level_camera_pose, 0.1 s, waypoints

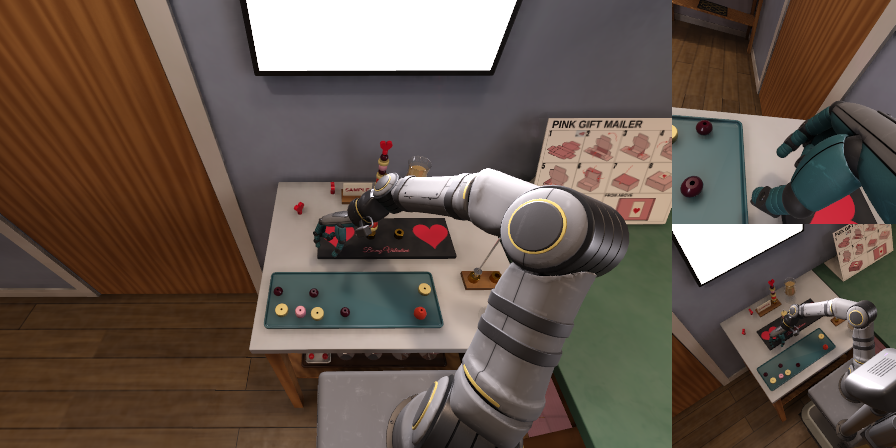R -22 583 422, -22 92 -32, -83 0 56, 21, tips 13 16 105, 13 63 106, 5 36 62. Base. Head -1 50. Camera 696, 0 76 65, 100 0 0
R495646355478592468417500556021t500500500i500500500m500500500 B500500500 E500500

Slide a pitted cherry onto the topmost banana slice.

R488661343482591462410500543022m500500499 B500499499 E499500
